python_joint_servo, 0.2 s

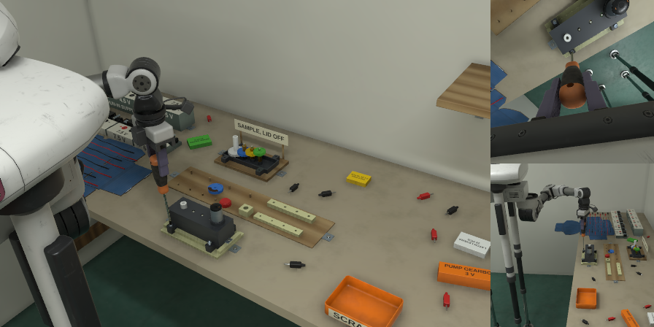R joints -74 96 75 131 75 97 147, 585 49 201, 0 -1 -100, -43 -90 1, 31. Torso joints 644. Camera -229 -677 892, 72 44 -55, 49 -87 -6
arm.servo_j([-1.298, 1.679, 1.313, 2.284, 1.311, 1.690, 2.568])
arm.gripper.move(0.031)
torso.move(0.644)

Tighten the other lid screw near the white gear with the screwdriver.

arm.servo_j([-1.310, 1.736, 1.310, 2.279, 1.269, 1.652, 2.170])
arm.gripper.move(0.022)
